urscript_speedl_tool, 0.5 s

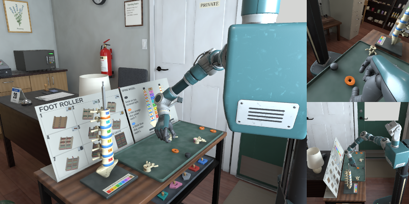R 89 470 977, 38 90 -20, -43 -1 -90, 24, tips 16 20 106, 17 73 107, 6 43 74, -10 40 66, -21 39 60. Base. Camera 522, 0 27 96, 100 1 0

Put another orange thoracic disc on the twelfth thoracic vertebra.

speedl(in_tool([0.001, 0.012, 0.093, 0.03, 0.00, -0.04]), a=5)
rq_move(192)
set_thumb([0.000, 0.000, 0.000])
set_index([0.000, 0.000, 0.000])
set_middle([0.000, 0.000, 0.000])
set_ring([0.000, 0.000, 0.000])
set_little([0.000, 0.000, 0.000])
set_base([0.000, 0.000, 0.000])
